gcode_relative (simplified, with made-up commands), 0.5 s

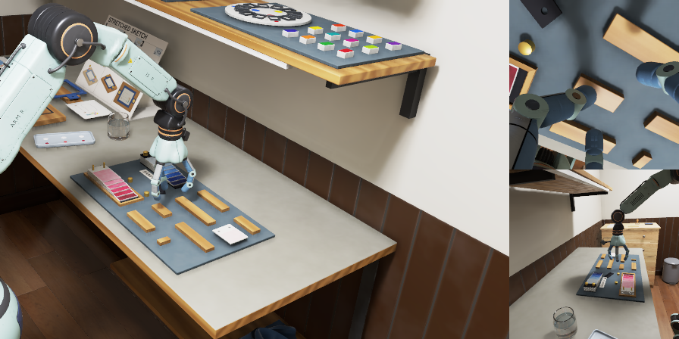R 487 137 70, 0 4 -100, 11 -99 -4, 51, tips 0 -6 145, 41 23 147, -41 24 147. Base. Camera -144 -1111 833, 53 72 -44, 83 -54 10

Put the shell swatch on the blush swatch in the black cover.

G91 G1 X47.1 Y-107.8 Z-0.4 A-1.2 B0.1 C0.5 S51.0
